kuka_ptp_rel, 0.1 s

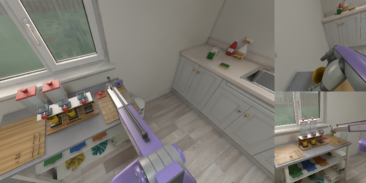R joints 8 74 271 -69 -46 155, 912 -245 91, 81 -20 -56, -24 -97 1, 46, tips 15 3 122, 15 92 122, 6 36 87, -8 32 78, -18 32 70. Torso joints 692. Base. Camera 23 124 874, 58 -41 -71, -58 -82 0

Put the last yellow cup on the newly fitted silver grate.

PTP_REL {A1 0.02, A2 -0.69, A3 1.3, A4 -0.61, A5 0.27, A6 0.88}
GRIP(45.7)
